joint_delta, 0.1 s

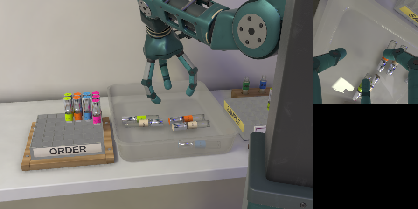R joints -56 16 84 -28 -74 -149, 369 300 64, 2 -21 -98, -92 -38 6, 76, tips 0 -49 153, 39 22 153, -40 23 153. Torso joints 812. Base. Camera -459 135 427, 88 21 -43, 24 -97 1

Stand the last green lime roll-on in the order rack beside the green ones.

R471532443484484448478t500512500i489494500m511494500
